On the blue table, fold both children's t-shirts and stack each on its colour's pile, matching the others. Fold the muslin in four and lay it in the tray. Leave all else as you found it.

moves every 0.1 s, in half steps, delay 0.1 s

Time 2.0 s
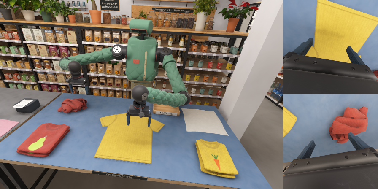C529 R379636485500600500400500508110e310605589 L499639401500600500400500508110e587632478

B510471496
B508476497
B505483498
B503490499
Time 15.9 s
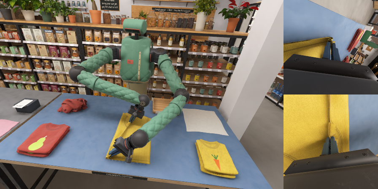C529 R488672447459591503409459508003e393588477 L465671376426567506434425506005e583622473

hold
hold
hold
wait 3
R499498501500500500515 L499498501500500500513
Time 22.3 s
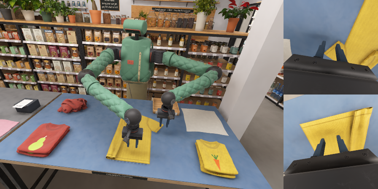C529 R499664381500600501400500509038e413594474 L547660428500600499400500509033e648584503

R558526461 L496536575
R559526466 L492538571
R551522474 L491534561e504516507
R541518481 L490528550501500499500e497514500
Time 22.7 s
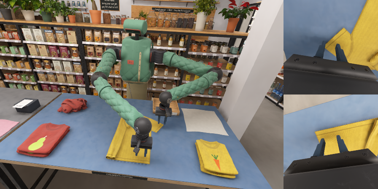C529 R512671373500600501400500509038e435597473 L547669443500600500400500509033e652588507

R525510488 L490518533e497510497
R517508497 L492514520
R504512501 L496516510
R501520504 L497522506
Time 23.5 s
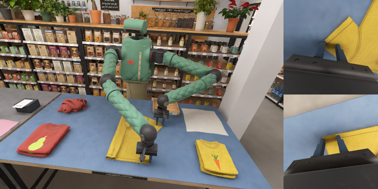C529 R516678370500600500400500509038e444601474 L545678447500600500400500509033e652591507

L499504501
hold
hold
R494508506501500499495 L497504503500500500496
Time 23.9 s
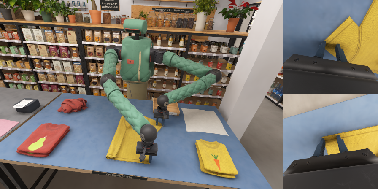C529 R516678370499600500400499508038e446601475 L545678447500600500400500509033e651592507

R492508506501500499490 L494504503500500500490
R490508504501500499490 L492504503
R492508506500500497490 L492504503500500500494
R489508506500500500490 L493504501
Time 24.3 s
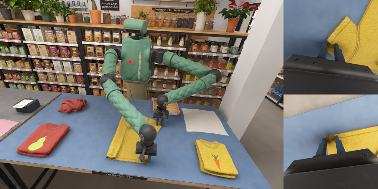C529 R515678370500600500400500508018e444601474 L544678447500600500400500509018e651592507

R489508506500500500495 L492504503500500500495
R489508506 L493504504
R489508506501502499494 L492504503501500501493
R486508506501502499494 L487504504501500501493
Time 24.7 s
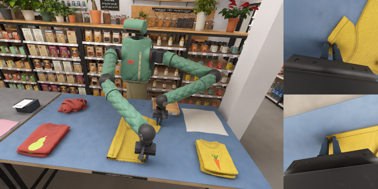C529 R514678371499600500400499508006e443601474 L543678447500600499400500509005e650592506

R483508506 L487504504
L490504504
hold
hold
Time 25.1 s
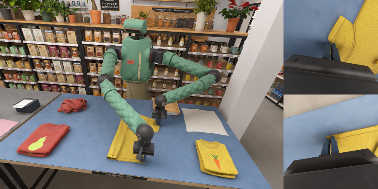C529 R512678371500600500400500509006e440601474 L542678448500600500400500509004e649592505

L497504503
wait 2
R493506504500500497500 L496498504
R493504504500500494500 L494490503
R493502504500500494500 L494482503500500497500
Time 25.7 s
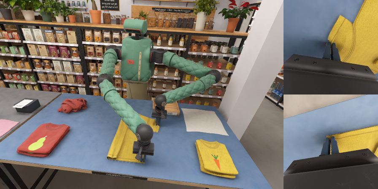C529 R512678371502600500400502509006e438601474 L541677448500600500400500509004e649592505

R494500506500500492500 L494476503
R494496506500500489500 L492472503499500499500
R494494503500500489500 L487468504497500497500e490484487
R494490503498500487500 L482462504497500494500e481482479
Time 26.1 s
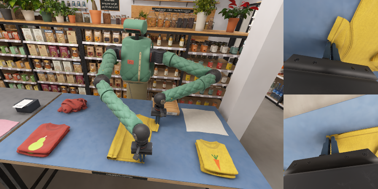C529 R511677371508600500401508509005e434602474 L540673448502600499400502508004e649591504

R493486504498500484500 L473460504497500494500
R490484504498500482500 L463458506499500493500
R489480506498500479500 L455454506497500492500
R489480506497500477500 L443456506494500489500
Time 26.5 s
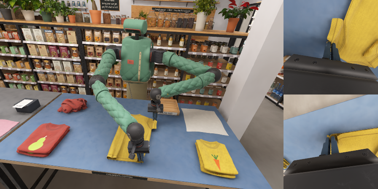C529 R510675371522598499403522508005e423604474 L532663448507600497401507508004e643586498

R486482503497500477500 L432460509494500489500
R484482504498500476500 L421466509494500486500e420488436
R484484504497500475500 L418474509493500484500e409484433
R482488504497502475500 L414484511493500484500
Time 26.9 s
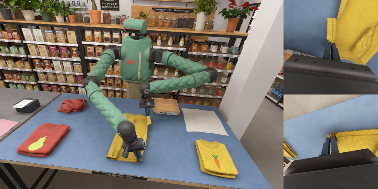C529 R507671371539592497408539508005e411608477 L516656450517598492402518508004e627582485

R482490504497500475500 L417494511493500484500
R486492503497500475500 L421504509491500483500
R487496504498500476500 L429512509491500483500
R487498504500500477500 L441520509491500483500e408510460
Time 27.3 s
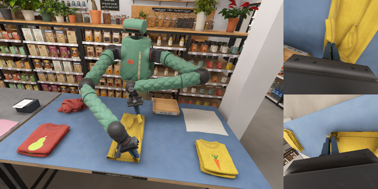C529 R504671371553585495416553507005e404613479 L501657451528595488404529506004e611582476

R490500504498500479500 L451524507493500484500e415510467
R493500504498500482500 L460526506493502484500e428512474
R494502503498500484500 L470528504494500486500e436514479
R496500501497500486500 L479526504494500489500e448514485
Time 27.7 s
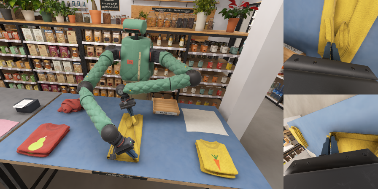C529 R502671372566575495425566507005e398621483 L491664452540590482409541505004e591583467

R497504503498500487500 L484522504496500490500e452496486
R497502503497500489500 L490520504496500490500e459484488
R499502504499500490500 L494516503496500493500e462484490
R500500503500500492500 L497514503496500493500
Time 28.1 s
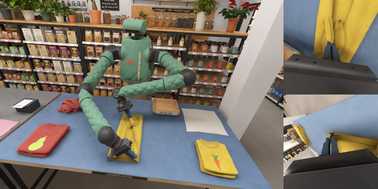C529 R501673372571570494430572506005e397625484 L489668452546587480412547503004e584581465

R500502503500500494500 L499514501497500494500
L500506500
hold
L500498503
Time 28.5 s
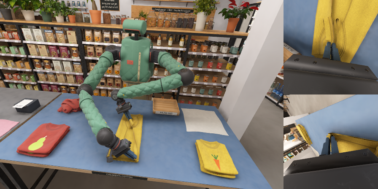C529 R501673372574567494433574506005e397628485 L488671452548585478413550503004e580580464

hold
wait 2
L501498501
L501500501
hold
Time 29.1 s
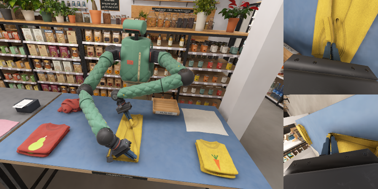C529 R501673372574567494433574506005e397628485 L488671452548585478413550503004e580580464

hold
hold
R503494503499500499513 L504496501500500500514
R507490501499500499525 L510496501500500500526
R507488501 L511494503
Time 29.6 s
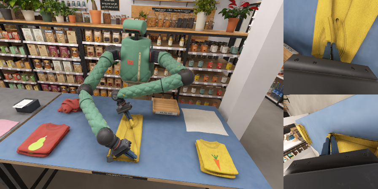C529 R502673372574567494433574506005e397628485 L489671452548585478413550503006e581580465

R507486501 L510492501
hold
L500496503
R489496503 L489498503
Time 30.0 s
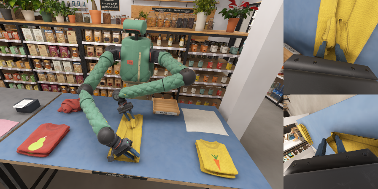C529 R503671372574567494433574506030e397627485 L491670452548585478413550503030e582580465

R476496504 L476496504
R456496507 L456496507
R445496508 L443498509e435492486
R449496506500500503500 L451498507e438478489
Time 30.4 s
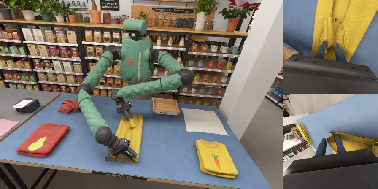C529 R496672372574567494433574506030e391628487 L484670453548585479413550503030e574579463

R463496506501500507500 L463496506501500504500
R477492506502500513500e516492493 L477494503504500513500e493496499
R487492504503500517500e515480484 L489492503509500517500
R492482503502500518500 L492480503509500520500
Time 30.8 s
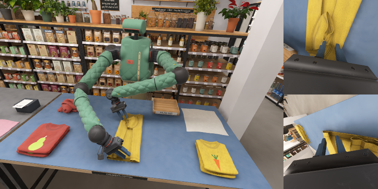C529 R489671373570571494429570506030e388624487 L477670453544588480411545504030e571576463

R490474501502500521500 L490478504509500520500
R490470504502500521500 L490472504507500518500
R492466503502500521500 L492468503507500518500
R492462503502500521500 L493462501507500518500
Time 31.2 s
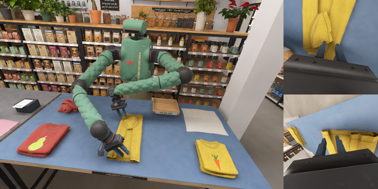C529 R487666373558581495419558507030e387615484 L474665454531594486405532506030e579577464

R494460503502500518500 L496462501509500517500e530502504
R496468501500500514500e527478487 L496470501507500513500e521500504
R499476501500500508500e528484486 L499480501504500507500
R500490503501500504500e527496490 L499490501501500504500
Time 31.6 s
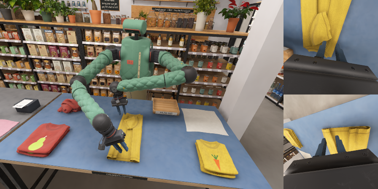C529 R486660373548588496413548508030e388608481 L473659454520598491403521508030e585576466

L499494501
hold
hold
L500496503
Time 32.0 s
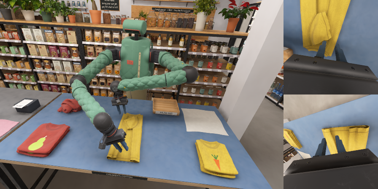C529 R486659373547588496412547508030e389607481 L473658454519598492402520508030e585576466

hold
L500496503
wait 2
R501496504
B501500500
B503500500
B505500500
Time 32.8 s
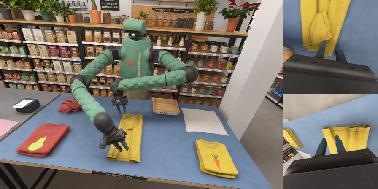C529 R486659373547588496412547508030e389607481 L473658453519598491402520508030e585575465

R500498500 B506500500
B507500500
B508500500
B509500500
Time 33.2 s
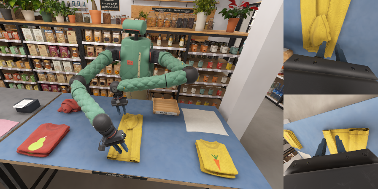C529 R486659370547588496412547508030e389607478 L473658450519598492402520508030e585576462

B509500500
B510500500
B511500500
B511500500
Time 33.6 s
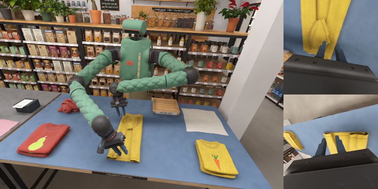C529 R485659366547588496412547508030e388607473 L473658447519598491402520508030e585575458

B510500500
B510500500
B509500500
B508500500
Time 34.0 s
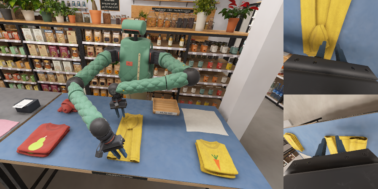C529 R485659362547588496412547508030e388607470 L472658442519598492402520508030e584575455

B507500500
B506500500
B505500500
B504500500
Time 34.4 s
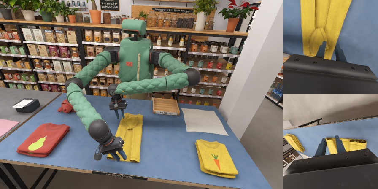C529 R485659359547588496412547508030e387607467 L472658439519598492402520508030e584575452

hold
hold
hold
hold
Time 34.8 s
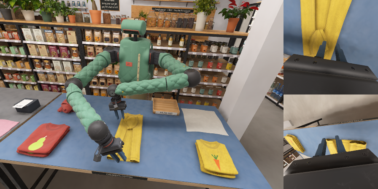C529 R485659358547588496412547508030e387607466 L472658438519598492402520508030e584575450

hold
hold
R500498503
hold
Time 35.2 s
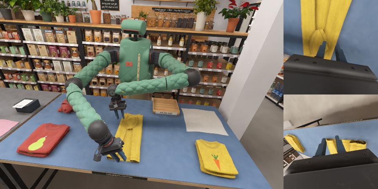C529 R484659358547588496412547508030e387607466 L472658438519598492402520508030e584575451

hold
hold
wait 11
R493496507 L503498503500502500500
R486496511501502501500 L507498504500504500500
